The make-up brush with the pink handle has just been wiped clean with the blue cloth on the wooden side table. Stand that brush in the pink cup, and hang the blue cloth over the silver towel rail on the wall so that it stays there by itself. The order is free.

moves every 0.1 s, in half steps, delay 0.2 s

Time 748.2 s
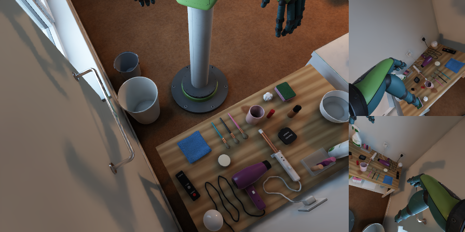C567 R467616413500600501525500403096t515488623i521606624m504606625r487607622l472604602e400614477 L558622382500600499475501597096t515512623i521394624m504394625r487393622l472396602e618599455

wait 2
Li501500500r500511501l500502501
Li502500500m501500500r500542494l502524507
Li502500500m502500500r502563467l506554496
Lr503551448l507561468
Lr502523457l505538455
Ll501511465
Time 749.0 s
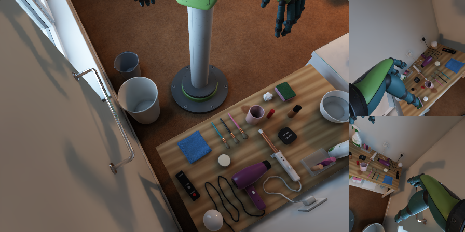C567 R467616413500600501525500403096t515488623i521606624m504606625r487607622l472604602e400614477 L558622382500600499475501597096t515512623i523395624m505394625r488450602l476438605e618599455

Ll500500486
Li500502501r500499495l500499494
L502508500500504500500t500494501i500509501m500506500
L508522497500508500500t500489501i500514501m500512500
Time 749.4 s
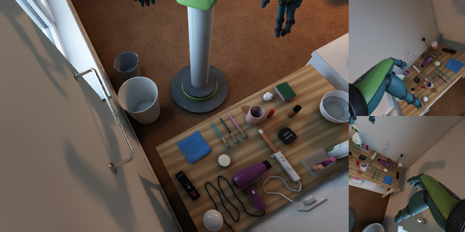C567 R467616413500600501525500403096t515488623i521606624m504606625r487607622l472604602e400614477 L558622382500600499475501597096t515512623i523395624m506394625r490461570l478462563e618599455

L518544493500516500500t500489501i501512500m500512500
L525570488500526500500t500488500i501510500m500512500
L531588486500532500500t500487500i500511500m500512500
L535598486500536500500t500488500i500512500m500512500
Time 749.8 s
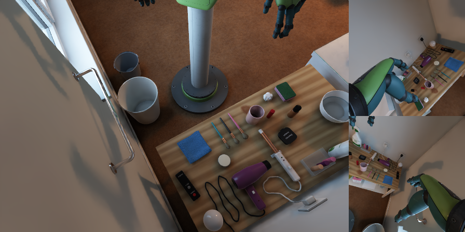C567 R467616413501600501525500403096t515488623i521606624m504606625r487607622l472604602e400614477 L560629381500600499484501599079t515501624i524409625m506406625r490460566l478461560e625609453

L533598486500536500500t500487500i500511500m500512500
L531600484500536500500t500489500i500512500m500512500
L525602480500536500500t500490500i500506500m500511500
L516602477500536500500t500492500i500505500m500505500
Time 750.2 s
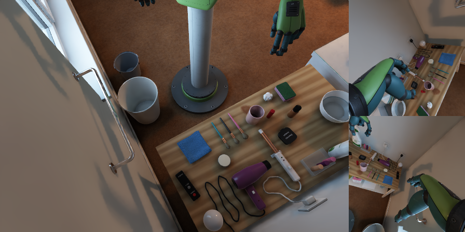C567 R467616413501600501525500403096t515488623i521606624m504606625r487607622l472604602e400615477 L568650377500600499510501599048t515486624i524423626m506421625r490460566l478461560e636638449

L510602471500536500500t500498500m500504500e488644479
L504604468502534500500t500497500i500502500e485610493
L497600464502532500500t500495499i500505499m500505499r500500499l501500499
L491598461500530500500t500498500i500501500m501501500r501500500
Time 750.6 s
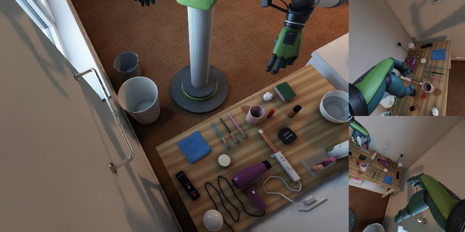C567 R467616413501600501525500403096t515488623i521606624m504606625r487607622l472604602e400614477 L571673371500600499537501593033t515478624i524430626m506430625r490460566l478461560e635669445

L483596459498528500500r501500500
L477594457498528500500i500498500r500500501
L473590456500526500500m500499500r499500500
L471590454500526500500
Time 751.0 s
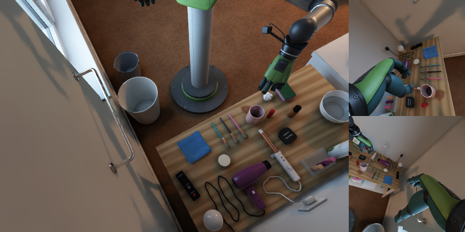C567 R467616413500600501525500403096t515488623i521606624m504606625r487607622l472604602e400614477 L569695363500600500557500582029t515475624i524432626m507432625r491460566l479461559e633677443

L471594454498526500500
L473594458498524500500
L476596466498524500500
L480598471500524500500
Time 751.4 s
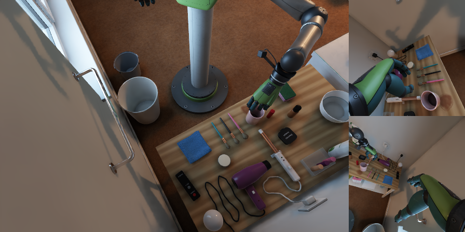C567 R467616413500600501525500403096t515488623i521606624m504606625r487607622l472604602e400614477 L563715353500600500572500569030t515475624i524431625m507431625r490460566l479461559e623689436

L489600481500524500500
L495596490498522500500
L500576498498516500500
L500550500500510500500
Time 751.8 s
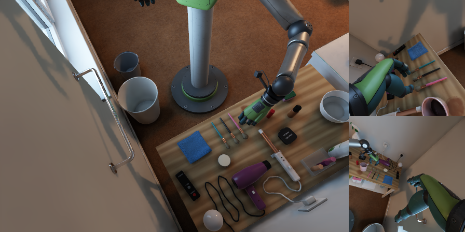C567 R467616413500600501525500403096t515488623i521606624m504606625r487607622l472604602e400614477 L559737347500600501584500555030t515475624i524431625m507431625r490460566l479461559e615699434

L500526502
L500510500
L500502500
hold
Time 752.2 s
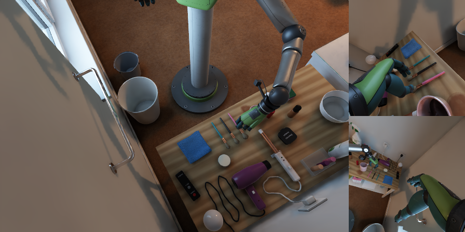C567 R467616413500600501525500403096t515488623i521606624m504606625r487607622l472604602e400614477 L559747347500600500587500549030t515475624i524431625m507431625r490460566l479461559e613702434

Lt500499500
L502508500t500497500i500501500m500501500
L502522498t501493499i499503500m500503499r500500498l500500499
L502544498t500498500i500501500m500501500r501500500l500500501
L504564496t500502500l500500501
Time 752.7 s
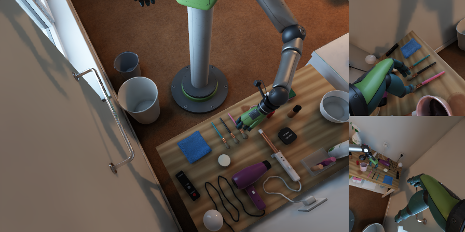C567 R467616413500600501525500403096t515488623i521606624m504606625r487607622l472604602e400614477 L560748347500600500587500549027t515474624i524431625m507431625r490460566l479461559e612703434

L504572496r500500501
L504566496
L502554498
L502540498
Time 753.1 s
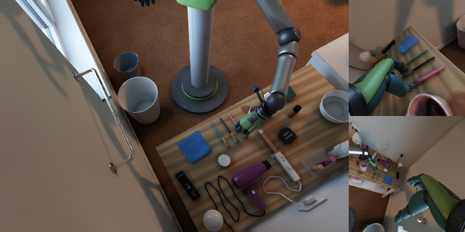C567 R467616413500600501525500403096t515488623i521606624m504606625r487607622l472604602e400614477 L560762346500600501587500549027t515474624i524432625m507432625r490460566l479461560e608708434

L500532500
L500522500
L500514500
L500506500
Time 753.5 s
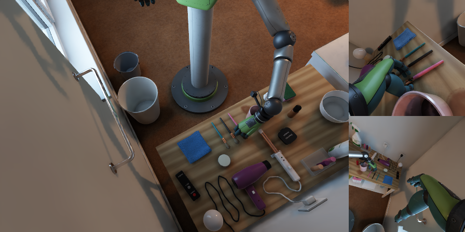C567 R467616413500600501525500403096t515488623i521606624m504606625r487607622l472604602e400614477 L560771346500600500587500549027t515474624i524432625m507432625r490460566l479461560e605710434

hold
hold
Lt500497500i500503500m500503500
Lt500495500i500504500m500505500
Li500504500
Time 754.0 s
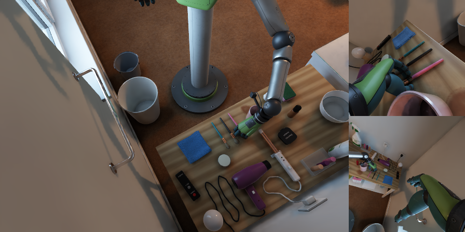C567 R467616413500600501525500403096t515488623i521606624m504606625r487607622l472604602e400614477 L560772346500600500587500549027t515475624i524433625m507433625r490460566l479461560e605711434

Lt500495500i500505500m500505500
Lt500495500i500504500m500505500
Lt500495500i500505500m500505500
Lt499494499i500505500m500505500
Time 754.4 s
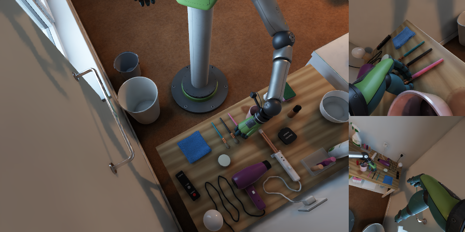C567 R467616413500600501525500403096t515488623i521606624m504606625r487607622l472604602e400614477 L561771346500600500587500549018t516471625i524438625m507439625r490460566l479461560e605710434

Lt499493499i500505500m500505500
Lt500494500i500505500m500505500
Lt500499500i500505500m499500500
Lt500494498i499502499m499502498l500500499
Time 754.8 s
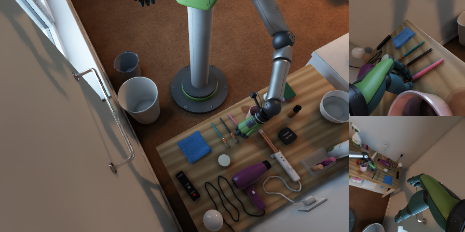C567 R467616413500600501525500403096t515488623i521606624m504606625r487607622l472604602e400614477 L561771346500600500587500549010t515468625i524444626m507444626r490460566l479461560e605710434

Lt501487496i498504498m499505497r500500498l500500498
Lt502481493i498507496m500509496r500500497l501500497
Lr500500497
Lt502481494i499508497r500500497l501499497
